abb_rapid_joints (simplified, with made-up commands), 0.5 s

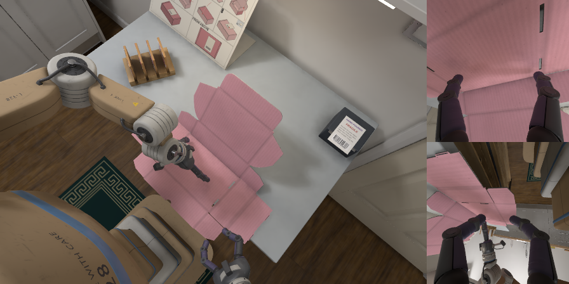R joints 70 65 -124 132 -1 -20 -48, 272 -157 913, 30 67 -68, -95 28 -15, 44, tips 0 -31 146, 0 29 147. L joints 69 9 -91 90 -70 -38 52, 408 50 873, 33 -15 -93, 35 94 -2, 126, tips 0 75 146, 0 -74 147. Torso joints 571. Base. Camera 256 -121 1670, 27 20 -94, 67 -74 4
T_ROB_R: MoveAbsJ [70.0,64.9,-123.9,132.1,-1.3,-19.5,-48.0], v10, fine, tool0;
T_ROB_R: g_MoveTo 43.5;
T_ROB_R: Set_thumb [0.0,-30.7,146.2];
T_ROB_R: Set_index [0.0,29.4,146.6];
T_ROB_L: MoveAbsJ [69.2,9.1,-91.1,89.8,-70.4,-38.1,52.5], v10, fine, tool0;
T_ROB_L: g_MoveTo 126.1;
T_ROB_L: Set_thumb [0.0,74.8,145.8];
T_ROB_L: Set_index [0.0,-74.1,146.6];
Set_torso [570.9];
Set_base [0.0,0.0,0.0];

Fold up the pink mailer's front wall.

T_ROB_R: MoveAbsJ [40.9,40.6,-118.2,127.2,33.7,-47.6,-104.2], v300, fine, tool0;
T_ROB_R: g_MoveTo 43.6;
T_ROB_R: Set_thumb [0.0,-30.8,146.3];
T_ROB_R: Set_index [0.0,29.8,146.6];
T_ROB_L: MoveAbsJ [75.0,0.7,-96.4,73.4,-72.0,-23.1,54.6], v150, fine, tool0;
T_ROB_L: g_MoveTo 125.7;
T_ROB_L: Set_thumb [0.0,74.7,145.9];
T_ROB_L: Set_index [0.0,-74.0,146.6];
